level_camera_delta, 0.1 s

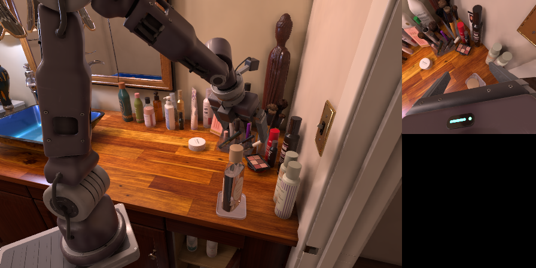R 118 287 537, 34 84 42, 77 0 -63, 110. Camera 553, 0 49 87, 100 0 0

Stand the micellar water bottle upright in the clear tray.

R503481503500500500500
